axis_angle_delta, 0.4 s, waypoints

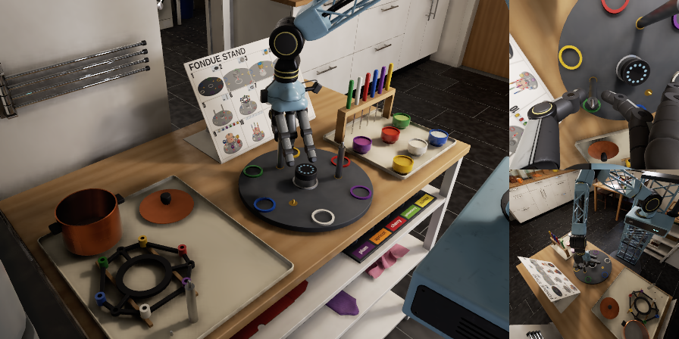R 699 -179 110, 1 1 -100, -87 48 0, 25, tips 0 -25 176, 30 122 159, 0 23 178, -30 125 157. Camera 71 637 727, 55 -61 -57, -74 -67 0

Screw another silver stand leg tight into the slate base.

position: 0.1 0.0 0.0; rotation: 0.00 0.00 1.00 28.7; thumb: 0.0 0.0 -0.1; index: 0.0 0.3 -0.3; middle: 0.0 -0.1 0.0; ring: 0.0 -0.1 0.1
